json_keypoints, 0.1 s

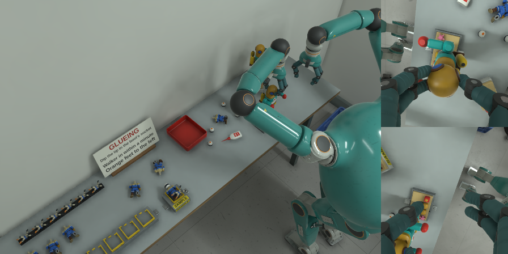R 397 -13 240, 0 -2 -100, -88 -47 1, 58, tips 0 -38 146, 12 37 146, -12 37 147. L 437 138 223, 0 0 -100, 96 29 0, 34, tips 0 26 145, 12 -24 146, -12 -27 146. Base. Camera -356 1027 1475, 52 -31 -80, -54 -84 -3
{"right": {"points": [396.8, -11.0, 359.9, 431.3, 5.3, 239.7, 362.4, -31.1, 240.2], "thumb": [0.0, -38.2, 145.7], "index": [11.5, 36.9, 146.4], "middle": [-11.5, 36.8, 146.6]}, "left": {"points": [437.3, 138.0, 342.8, 462.7, 145.5, 222.7, 411.1, 129.8, 222.9], "thumb": [0.0, 25.5, 144.8], "index": [11.5, -24.3, 146.1], "middle": [-11.5, -26.6, 146.4]}, "base": [0.0, 0.0, 0.000]}

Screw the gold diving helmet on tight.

{"right": {"points": [396.8, -11.0, 359.9, 431.4, 5.4, 239.6, 362.2, -31.3, 240.2], "index": [11.5, 36.5, 146.4], "middle": [-11.5, 36.5, 146.9]}, "left": {"points": [436.9, 137.0, 342.8, 455.5, 133.4, 222.7, 417.2, 140.2, 222.9], "thumb": [0.0, 3.7, 136.0], "index": [11.5, -9.4, 141.1], "middle": [-11.5, -7.6, 140.4]}, "base": [0.1, 0.2, 0.000]}
